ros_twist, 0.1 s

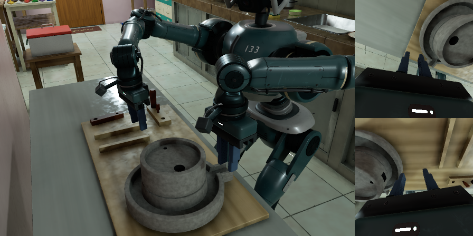R 496 -13 171, -10 1 -100, 0 -100 -1, 46. L 449 333 212, -1 0 -100, 2 -100 0, 23. Base. Camera 840 755 637, -47 -74 -48, -84 54 -3

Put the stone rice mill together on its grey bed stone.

right_twist: {linear: {x: -0.004, y: -0.224, z: -0.051}, angular: {x: 0.01, y: 0.20, z: -0.04}}
right_gripper: {position: 0.046}
left_twist: {linear: {x: -0.088, y: 0.159, z: 0.030}, angular: {x: 0.00, y: 0.00, z: 0.00}}
left_gripper: {position: 0.023}
cmd_vel: {linear: {x: 0.000, y: 0.000}, angular: {z: 0.00}}
